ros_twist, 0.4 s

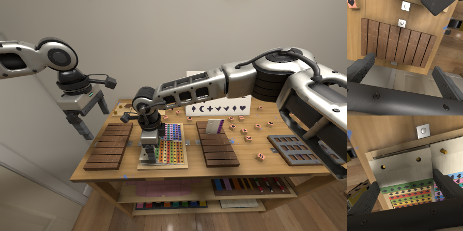R 387 61 51, 0 0 -100, 100 -1 0, 99. L 417 243 159, 0 0 -100, -100 1 0, 110. Base. Head -2 40. Camera 125 -3 431, 76 -3 -65, -3 -100 0

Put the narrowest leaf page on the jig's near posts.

right_twist: {linear: {x: 0.002, y: -0.002, z: -0.007}, angular: {x: -0.02, y: 0.00, z: 0.03}}
right_gripper: {position: 0.094}
left_twist: {linear: {x: -0.001, y: 0.000, z: 0.000}, angular: {x: 0.00, y: 0.00, z: 0.00}}
left_gripper: {position: 0.110}
cmd_vel: {linear: {x: 0.000, y: 0.000}, angular: {z: 0.000}}
head: {pan: 0.00, tilt: 0.00}
